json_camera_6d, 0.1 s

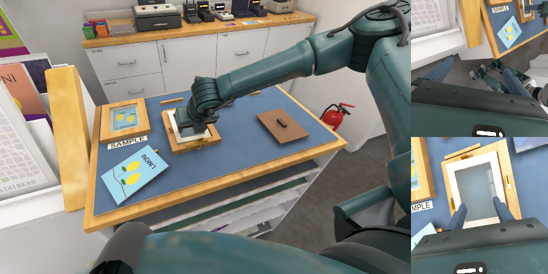R -47 -31 587, -24 28 93, 94 -18 30, 60. L -487 91 268, 45 29 85, 89 -5 -45, 110. Base. Head -20 46. Camera 440, 0 -70 -72
{"right": {"position": [-0.047, -0.031, 0.587], "rotation": [-0.253, -0.943, 0.215, 0.937, -0.184, 0.298], "gripper": 0.060}, "left": {"position": [-0.487, 0.091, 0.268], "rotation": [0.088, -0.957, 0.277, 0.890, -0.050, -0.453], "gripper": 0.110}, "base": [0.000, 0.000, 0.000], "head": [-0.349, 0.801]}

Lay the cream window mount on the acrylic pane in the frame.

{"right": {"position": [-0.043, -0.030, 0.585], "rotation": [-0.253, -0.943, 0.215, 0.937, -0.183, 0.298], "gripper": 0.064}, "left": {"position": [-0.487, 0.091, 0.268], "rotation": [0.088, -0.957, 0.277, 0.890, -0.050, -0.453], "gripper": 0.110}, "base": [0.000, 0.000, 0.000], "head": [-0.348, 0.802]}
